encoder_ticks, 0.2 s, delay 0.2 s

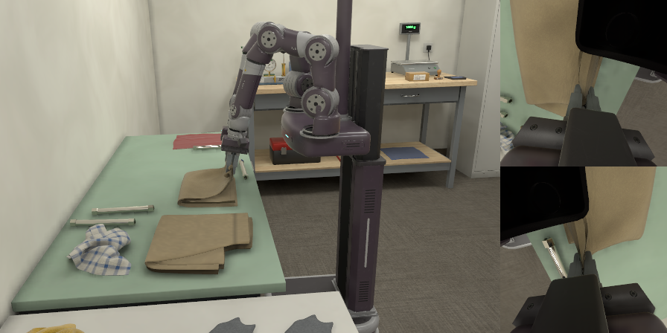R joints -25 1 62 99 -39 8 -27, 359 -71 227, 22 0 -98, 98 0 22, 8. L joints -28 0 65 95 -31 11 -33, 357 58 226, 20 1 -98, -98 0 -20, 11. Torso joints 721. Base. Camera 387 1591 759, -6 -94 -32, -100 7 -2
1761,2057,2757,3174,1604,2142,1745,8,1733,2051,2783,3132,1700,2175,1675,11,721,0,0,2048

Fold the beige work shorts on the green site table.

1735,1922,2994,3058,1507,2152,1864,5,1705,1945,2981,3039,1583,2173,1818,6,721,0,0,2048
